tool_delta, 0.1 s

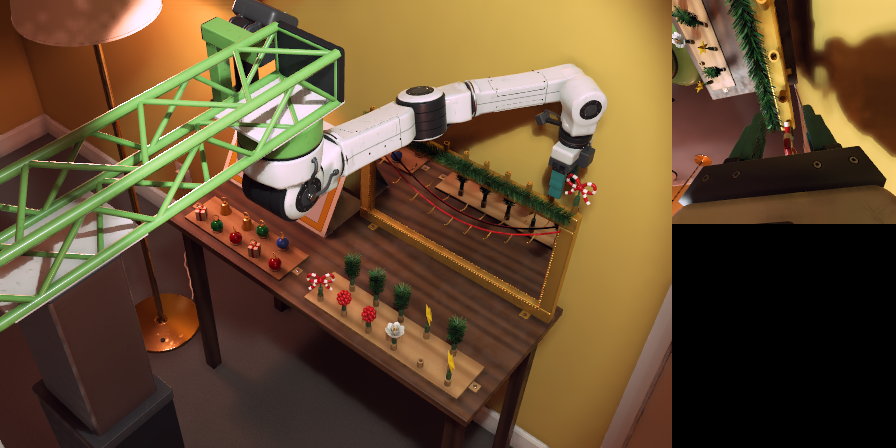R 500 1124 1320, 0 100 0, 66 0 75, 53. Base. Camera 1545, 0 69 73, 100 0 0

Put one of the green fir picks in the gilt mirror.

R527470494 B500500500
